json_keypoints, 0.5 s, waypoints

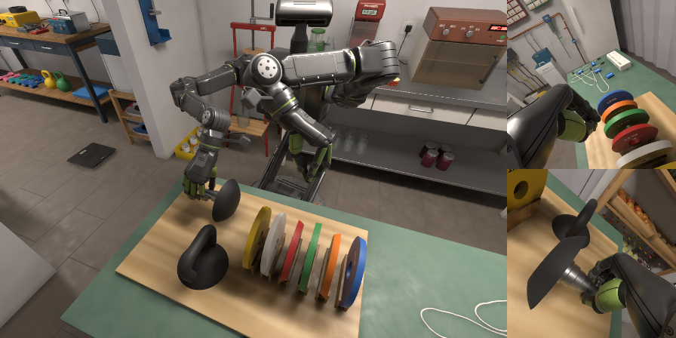R 587 -6 75, 0 -3 -100, 99 10 0, 13, tips 19 34 125, 23 63 124, 4 62 120, -12 78 122, -27 81 109. L 565 285 277, 23 18 -96, 19 -97 -14, 0, tips 12 -44 122, 22 -49 125, 4 -52 127, -12 -51 121, -27 -53 109. Base. Camera 941 394 637, -62 -40 -67, -54 84 -1
{"right": {"points": [587.2, -2.2, 194.7, 570.6, -7.6, 74.8, 603.7, -4.1, 74.7], "thumb": [19.3, 34.3, 124.7], "index": [22.9, 63.4, 123.8], "middle": [4.0, 61.7, 119.8], "ring": [-12.3, 78.1, 121.7], "little": [-27.5, 80.5, 109.4]}, "left": {"points": [537.3, 263.1, 392.2, 566.6, 275.4, 276.0, 562.7, 294.8, 278.8], "thumb": [11.7, -43.9, 122.2], "index": [22.3, -49.0, 125.3], "middle": [3.7, -51.9, 126.5], "ring": [-12.0, -51.2, 121.3], "little": [-27.1, -53.1, 109.0]}, "base": [0.0, 0.0, 0.000]}

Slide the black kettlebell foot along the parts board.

{"right": {"points": [588.6, -20.1, 206.0, 580.5, -36.8, 87.0, 600.7, -34.9, 87.1], "thumb": [18.8, 64.4, 111.5], "index": [21.2, 49.5, 118.7], "middle": [5.0, 50.0, 114.6], "ring": [-12.3, 78.6, 121.6], "little": [-27.3, 80.1, 109.4]}, "left": {"points": [535.7, 259.1, 393.4, 565.3, 272.1, 277.4, 561.5, 291.5, 280.4], "thumb": [12.7, -44.5, 122.1], "index": [22.1, -47.9, 125.2], "middle": [4.3, -49.3, 125.1], "little": [-27.6, -53.4, 108.9]}, "base": [0.0, -0.5, -0.003]}
